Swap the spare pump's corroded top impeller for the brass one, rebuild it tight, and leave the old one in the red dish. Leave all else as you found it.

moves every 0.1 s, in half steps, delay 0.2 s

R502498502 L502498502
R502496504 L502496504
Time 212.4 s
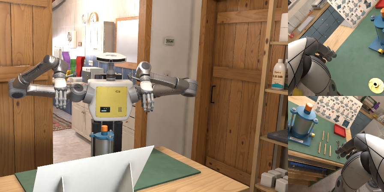C510 R386590670500600500524500403104t509490633i525612635m507613635r489613631e305577716 L500590673500600500476500597104t509510633i525388635m507387635r489387631e570568735

R502490504e502494496 L502490504e500494498
R500480504e502484496 L502480504e500484498
R502470502e502474496 L500470502e500474498
R502462504e502466496 L500464502e498466498
R502454504e502458496 L502456502e498460500
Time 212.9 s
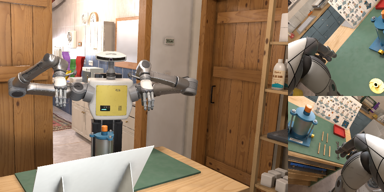C510 R386588670500600500524500403104t509490633i525612635m507613635r489613631e305576716 L500587673500600500476500597104t509510633i525388635m507387635r489387631e571566734

R502446502e505456494 L502446504e498456500
R502454502e505464492 L502452504e498462498
R500456502e503464494 L502456502e500462498
R500454502e502460496 L502456502e500458498
R502452502e502456496 L502454502e500456500
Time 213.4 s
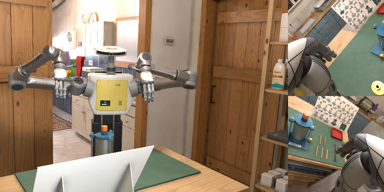C510 R386576670500600500524500403104t509490633i525612635m507613635r489613631e305565715 L500576673500600500476500597104t509510633i525388635m507387635r489387631e570556734

R502458504e502460496 L502458504e500462498
R502456504e502460496 L502456504e500462498
R502454504e502460496 L502454504e498458498
R502456502e502460496 L502456502e500460498
R500454502e502460496 L502456502e500458498
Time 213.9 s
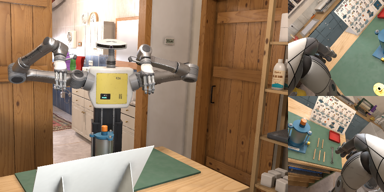C510 R386565670500600500524500403104t509490633i525612635m507613635r489613631e305554715 L500564673500600500476500597104t509510633i525388635m507387635r489387631e570544734

R502452504e502456496 L500452502e500456498
R502450504e502456496 L502452504e498456498
R502454504e502458496 L502454504e500460498
R502454502e502458496 L502454504e500458500
R502458502e503462494 L502458502e498460498
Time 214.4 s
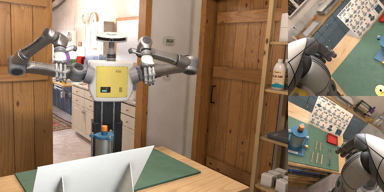C510 R386553670500600500524500403104t509490633i525612635m507613635r489613631e305542715 L500553673500600500476500597104t509510633i525388635m507387635r489387631e570533734

R500456504e503462494 L502458502e500460498
R502452504e502458496 L502452504e500456498
R502452504e502456496 L502452504e500456498
R502454504e502456496 L502454504e500458498
R502452504e502456496 L502452504e498456498
